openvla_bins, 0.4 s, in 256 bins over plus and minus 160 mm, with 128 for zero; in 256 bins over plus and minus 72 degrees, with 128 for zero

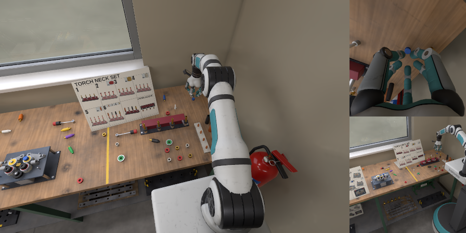R 132 -157 1106, 0 61 79, 98 15 -12, 29, tips 0 -23 147, 21 -7 146, 13 18 147, -13 18 146, -21 -7 146. Base. Camera 1702, 0 -60 -80

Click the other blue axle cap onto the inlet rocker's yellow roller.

127 136 139 129 133 136 47 128 128 128 128 128 128 128 128 128 128 128 128 128 128 128 128 128 128
